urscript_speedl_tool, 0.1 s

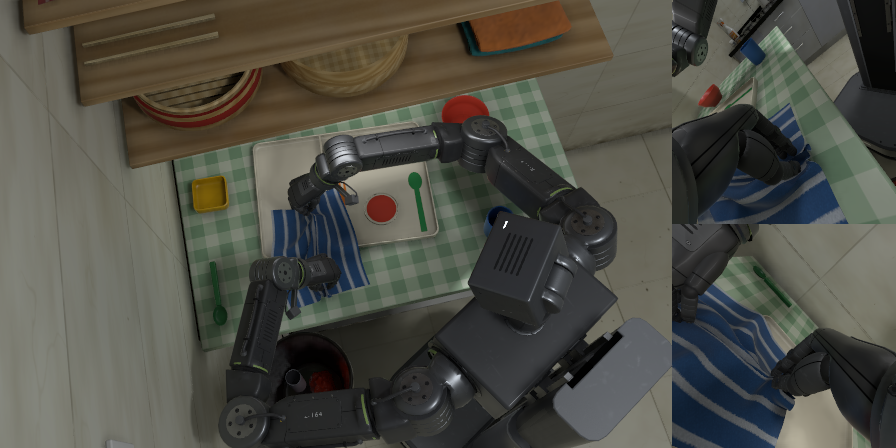R -152 1438 593, 1 100 0, -96 1 -29, 0, tips 12 34 105, 19 43 106, 4 42 106, -11 38 102, -23 40 92. L -111 1484 433, 1 100 1, -92 1 -40, 8, tips 13 -22 104, 18 -40 105, 3 -46 106, -11 -39 103, -23 -43 92. Base. Camera 2277, -6 93 36, 100 6 0

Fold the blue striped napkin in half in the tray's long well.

speedl(in_tool([0.000, 0.000, 0.000, 0.00, 0.00, 0.00]), a=5) # right
rq_move(255) # right
set_thumb([0.000, 0.000, 0.000]) # right
set_index([0.000, 0.000, 0.000]) # right
set_middle([0.000, 0.000, 0.000]) # right
set_ring([0.000, 0.000, 0.000]) # right
set_little([0.000, 0.000, 0.000]) # right
speedl(in_tool([0.005, 0.001, -0.001, 0.00, 0.00, 0.00]), a=5) # left
rq_move(255) # left
set_thumb([0.006, -0.061, -0.025]) # left
set_index([-0.005, 0.035, -0.017]) # left
set_middle([0.001, 0.021, -0.011]) # left
set_ring([0.000, 0.000, 0.000]) # left
set_little([0.000, 0.000, 0.000]) # left
set_base([0.000, 0.000, 0.00])
